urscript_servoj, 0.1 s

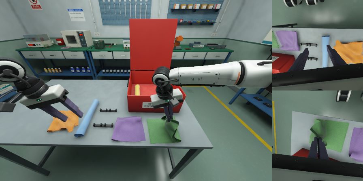R joints 106 25 -110 95 -84 93 -114, 465 -180 913, -1 -33 -95, -2 95 -33, 4. L joints 112 73 -105 113 -77 80 -133, 431 302 966, 13 -21 -97, -12 97 -23, 70. Torso joints 333. Base. Head 0 36. Camera 157 0 1317, 81 0 -59, 0 -100 0
servoj([1.8419, 0.4352, -1.9235, 1.6621, -1.4677, 1.6268, -1.9894]) # right
rq_move(248) # right
servoj([1.9577, 1.2741, -1.8244, 1.9734, -1.3429, 1.3932, -2.3248]) # left
rq_move(116) # left
set_torso([0.333])
set_base([0.000, 0.000, 0.0000])
set_head([0.0010, 0.6301])

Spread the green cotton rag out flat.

servoj([1.8361, 0.4089, -1.9250, 1.6492, -1.4687, 1.6331, -1.9708]) # right
rq_move(251) # right
servoj([1.9570, 1.2804, -1.8202, 1.9615, -1.3476, 1.4082, -2.3733]) # left
set_head([0.0010, 0.6321])
